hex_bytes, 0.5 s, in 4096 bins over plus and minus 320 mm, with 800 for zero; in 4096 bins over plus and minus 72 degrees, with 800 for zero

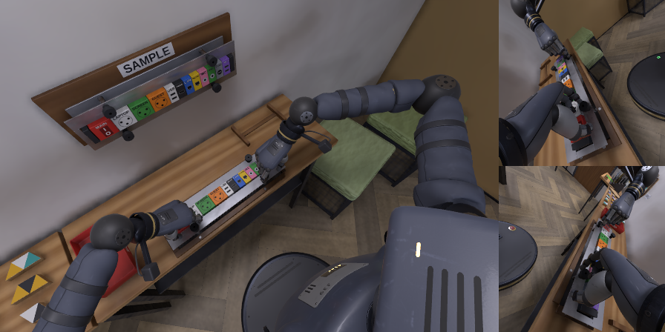R 59 647 329, 1 100 0, -78 0 -62, 29, tips 15 17 125, 17 79 126, 6 44 74, -10 41 66, -22 39 60. L -180 645 156, 0 100 0, -78 0 -62, 29, tips 15 -18 124, 14 -80 126, 6 -43 74, -10 -40 66, -22 -39 59. Base. Camera 711, -1 88 48, 100 2 0

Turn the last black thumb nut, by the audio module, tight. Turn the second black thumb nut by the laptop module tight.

7AC77E7F2800800800B6C8008008007F97ED7FE80080080080080080080080080085B88180E800800800B678008008008088197FF800800800800800800800800800800800800
